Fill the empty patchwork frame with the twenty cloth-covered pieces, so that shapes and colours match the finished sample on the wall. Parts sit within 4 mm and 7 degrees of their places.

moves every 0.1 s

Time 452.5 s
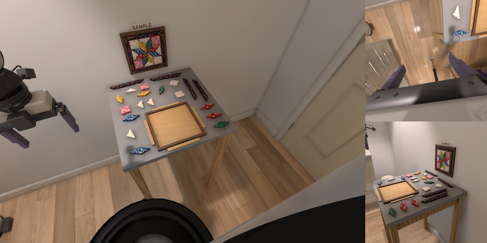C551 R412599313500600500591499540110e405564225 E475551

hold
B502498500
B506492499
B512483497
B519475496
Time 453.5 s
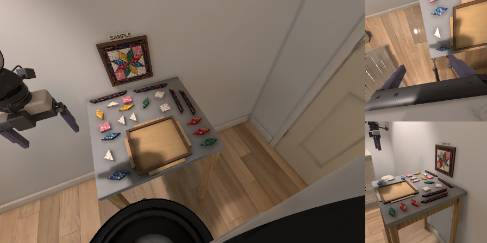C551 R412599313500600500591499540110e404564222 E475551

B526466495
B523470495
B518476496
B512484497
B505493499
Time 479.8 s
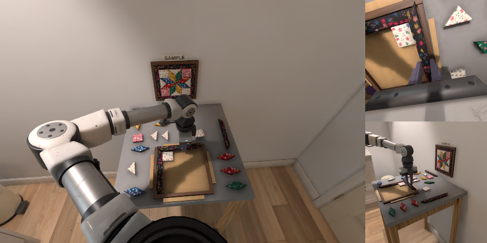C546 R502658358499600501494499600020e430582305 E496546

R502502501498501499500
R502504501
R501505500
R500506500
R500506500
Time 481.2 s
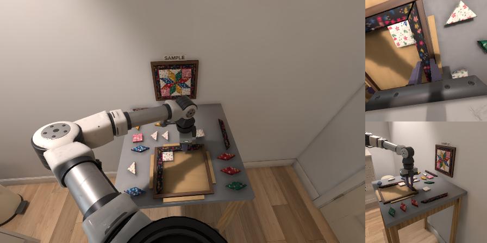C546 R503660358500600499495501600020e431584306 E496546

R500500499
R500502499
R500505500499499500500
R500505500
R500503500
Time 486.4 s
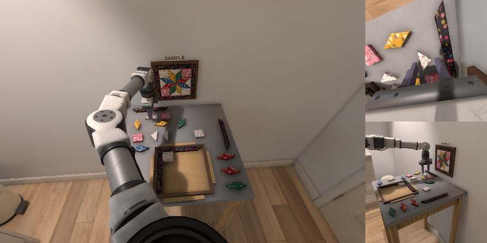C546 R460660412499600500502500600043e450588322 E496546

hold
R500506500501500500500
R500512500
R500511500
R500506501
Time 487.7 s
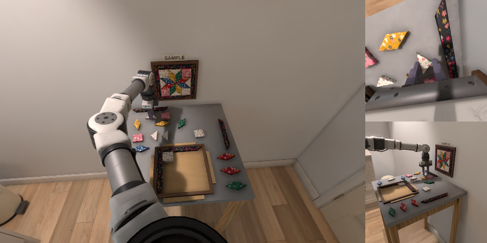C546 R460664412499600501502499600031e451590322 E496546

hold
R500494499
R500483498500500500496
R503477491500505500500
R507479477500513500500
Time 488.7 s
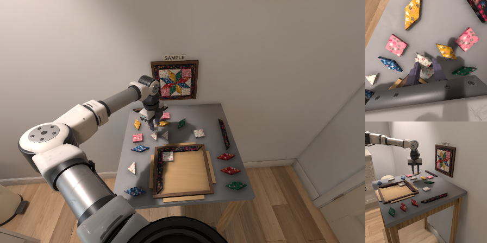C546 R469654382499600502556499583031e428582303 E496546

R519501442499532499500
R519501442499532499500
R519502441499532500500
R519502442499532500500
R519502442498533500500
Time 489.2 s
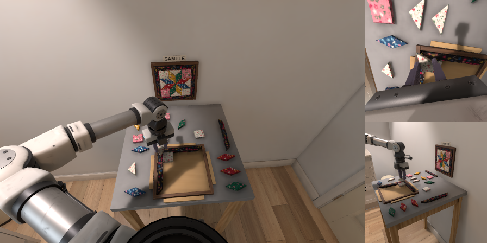C546 R479656351500600502593499537030e417580286 E496546

R517504447498529500500
R513507458499523500500
R509508472499516499500
R505506486500508499500
R502503495500503500500
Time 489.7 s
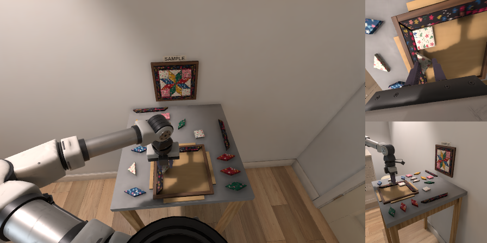C546 R484659334501600502600499507030e413580278 E496546

hold
hold
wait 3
R501501500
R502503500499499499500
R502505501
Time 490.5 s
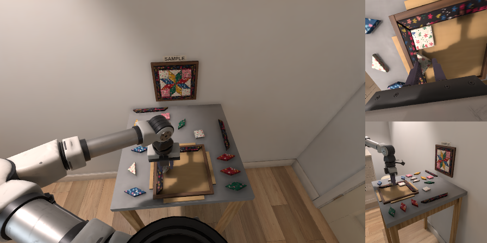C546 R484660334501600500600499507030e414580279 E496546

R501506501
R500505500e500506500
R499504500
R498503500
R499502500
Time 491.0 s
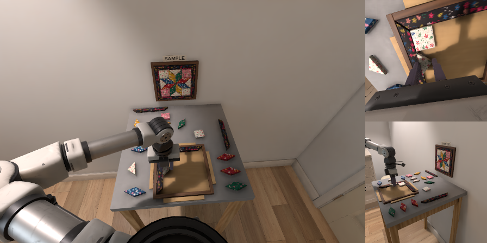C546 R484662334501600500600499507030e414582279 E496546

hold
hold
hold
R500500500500500500510
R500500500500500500507
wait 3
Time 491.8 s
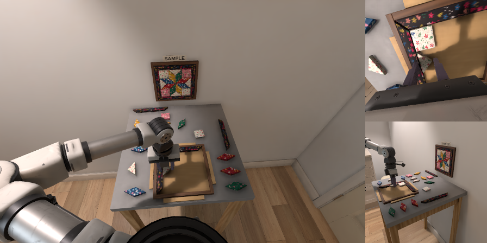C546 R484662334501600500600499507037e414582279 E496546

hold
R500497500
R500489501
R507484504
R519484511
R533488520500501500500
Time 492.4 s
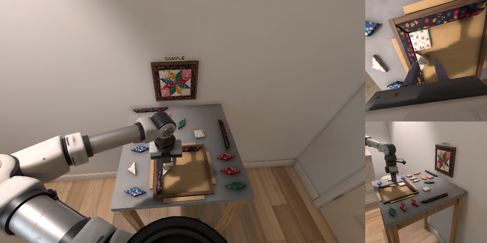C546 R488656337501600501600499507037e415579283 E496546

R544494526
R550498530500501500500
R553500531
R553500530501501500500e540508547
R552500530
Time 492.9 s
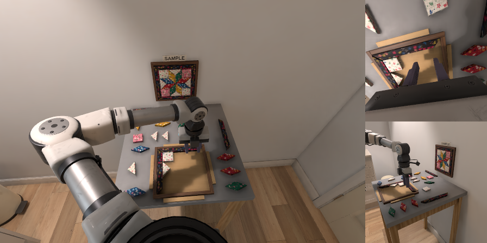C546 R514654351501600500600499505037e434581309 E496546

R552500531501501500500
R552499531501501500500
R552500531501502500500
R552500531
R546500527
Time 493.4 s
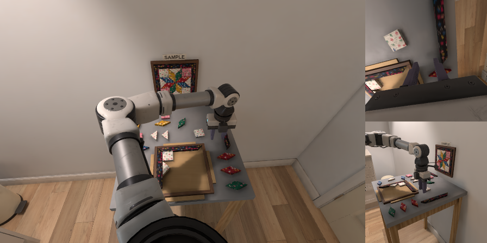C546 R542653367500600500600500503037e460582328 E496546

R534500520
R520500513
R508500506
hold
R499500500500501500500
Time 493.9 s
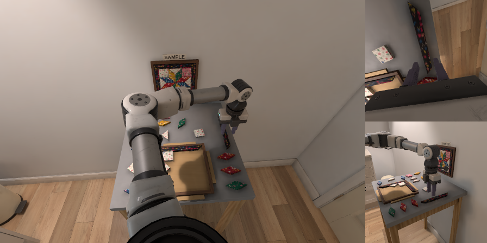C546 R553653373501600501600499503037e471583332 E496546

hold
hold
R500515509
R501528517
R501525513
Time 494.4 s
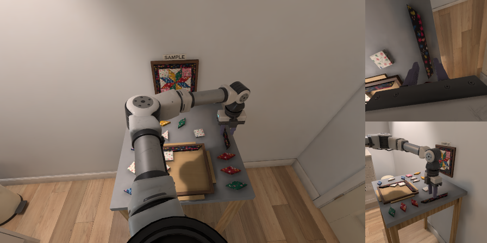C546 R553659377500600500600500502037e474586333 E496546

R500513505
R499505500
R500504499
hold
hold
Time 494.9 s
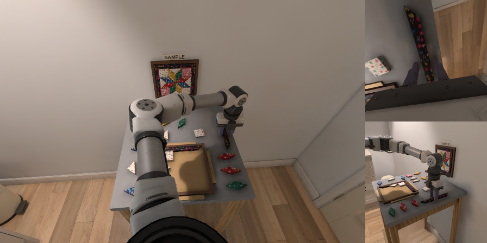C546 R553663377500600500600500502037e474588333 E496546

hold
R500499500501500500479
hold
hold
hold
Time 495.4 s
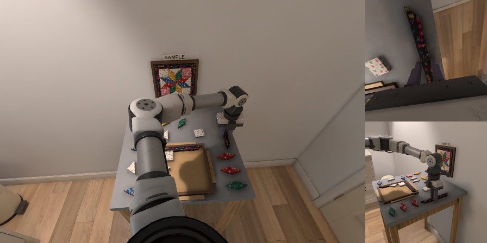C546 R553663378500600501600500502021e474588333 E496546

hold
hold
R500498500499500500496
R499489500
R497479497500499500500
R490477486500491500500
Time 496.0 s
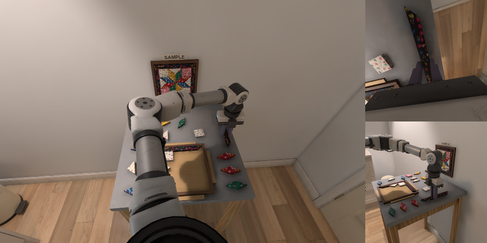C546 R552658377500600501600500503020e473585332 E496546

R482482474500482500500
R473491463500473500500e462495486
R467498456500468500500
R465501452499466500500
R465501451499465500500
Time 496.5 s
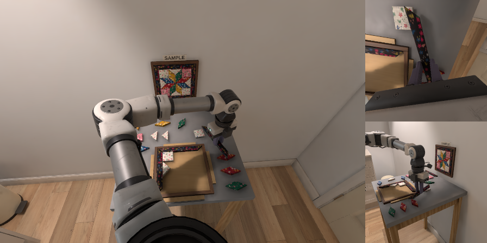C546 R538654358500600502587499549020e453583324 E496546

R465500451499465500500
R465501451499465500500
R465501451499465500500
R465501451499465500500e463503464
R465502451499465500500
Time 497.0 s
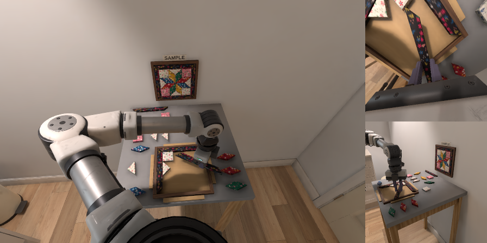C546 R519654332500600501539499592020e432582307 E496546

R467503452499466500500
R472506460499472500500
R479508470500479500500
R488508482500487500500
R495505492
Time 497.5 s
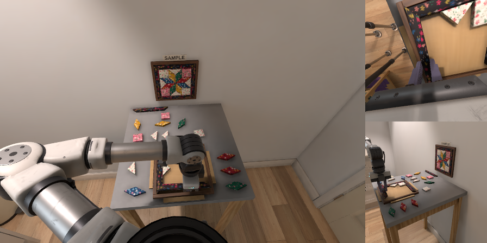C546 R505657314500600501495499600020e419583290 E496546

R499503498499499500500
R500501500
hold
hold
hold
R500500501501500501500
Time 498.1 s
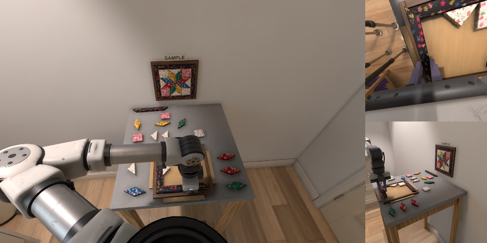C546 R505658313500600500494500600020e419583289 E496546

R501502501
R501504501501500501500
R500505501
R500505500
R500505500
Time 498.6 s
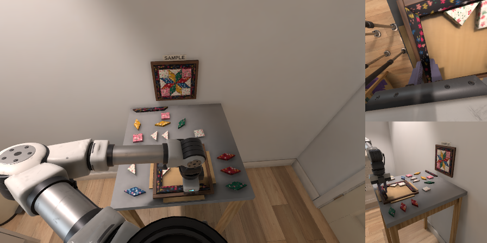C546 R505660314498600502494498600020e419584291 E496546

R500505500
R499505499
R499504499
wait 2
R500500500500500500510
R500500500500500500509
hold
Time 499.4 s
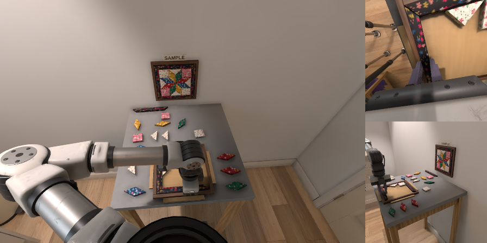C546 R505662314499600502494498600020e419585291 E496546

hold
hold
hold
R500498500
R500490500
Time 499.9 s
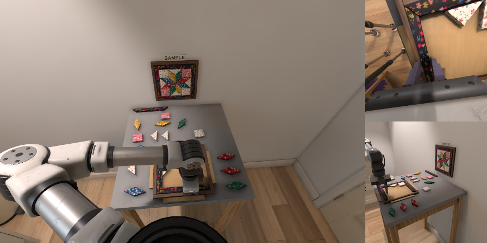C546 R505661313499600502494498600029e419585291 E496546

R500485500
R500489500
R500495500
hold
hold
hold
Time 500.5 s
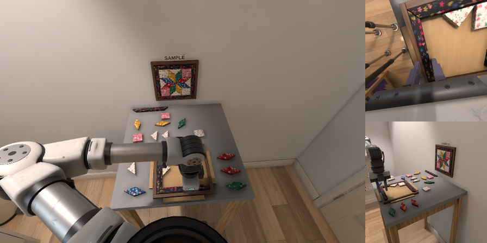C546 R505657314499600502494498600029e419582290 E496546

B502504500
B507512500
B512520500
B513522500
B510516500
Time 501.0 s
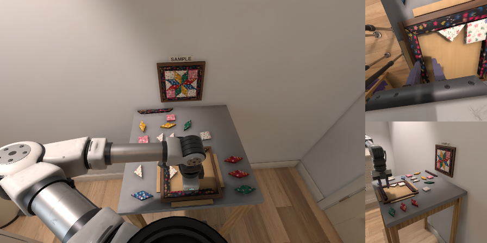C546 R505657313499600502494498600029e421582289 E496546

hold
R502499499
hold
hold
hold
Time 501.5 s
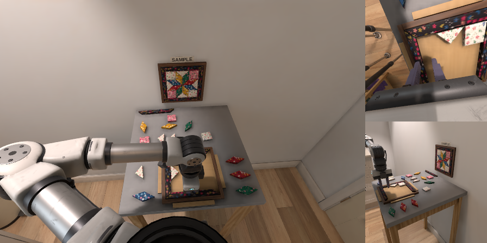C546 R505657313499600502494498600029e419582290 E496546

hold
R494495512500489500535
R487492526499476500500
R481494538499466500500
R478498544499461499500
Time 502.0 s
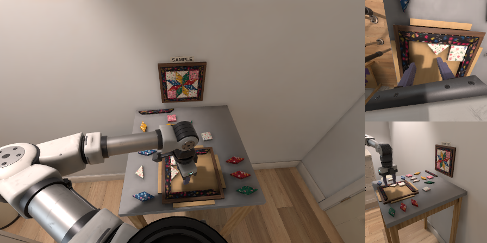C546 R499655326499600500457500590061e418582289 E496546

R477500547499458499500
R477500547499458499500
R477500547500458499500e503507505
R477500547500458499500e504508507
R478499547500458499500e506507510
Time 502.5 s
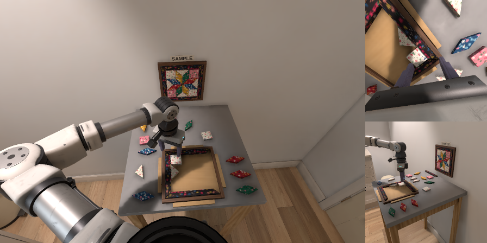C546 R487654351502600497406503533064e419584290 E496546

R478499548500458499500e508505513
R477500548501458499500e509504514
R477501548501458499500e510505515
R477500548501458499500e511504516
R478500548502458500500e513504518
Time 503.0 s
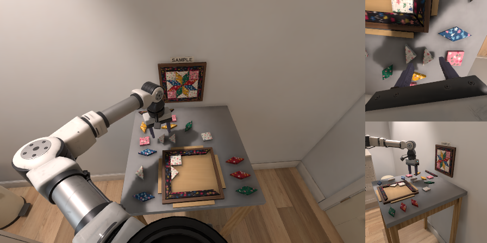C546 R475655377506600500410505456064e424588298 E496546

R477500548502458500500
R477499549502458499500
R477499549502458499500
R477500549502458500500
R476500549503458501500
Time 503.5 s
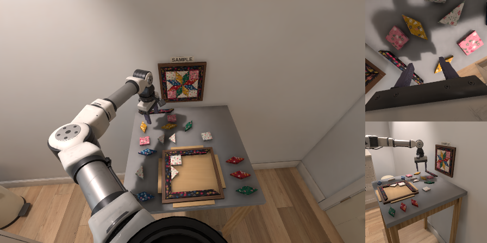C546 R463655403504600506468507405064e435589310 E496546

R477499547503460501500
R483499537502469501500
R489499525502479501500
R494500512502490501500
R498500504
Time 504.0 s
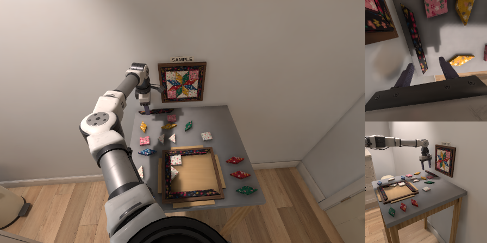C546 R456655416500600509510509401064e448589321 E496546

R500500501500500500500
hold
hold
hold
hold
R510516501
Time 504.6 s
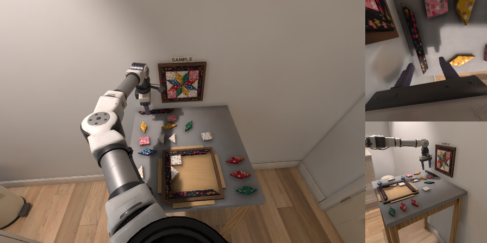C546 R456655417500600509510509401064e448589321 E496546

R518529501500500501500
R514526501
R504512501
R500505500
R500503499
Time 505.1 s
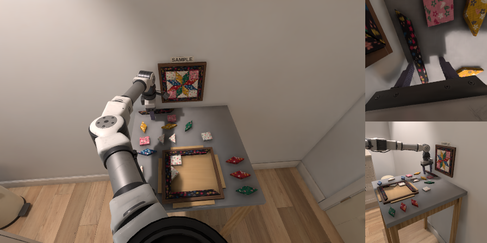C546 R461664417500600509510509401064e451594322 E496546

R500501495495500499500
R501498491490500499500
R502498493
R501499497497501500500
hold
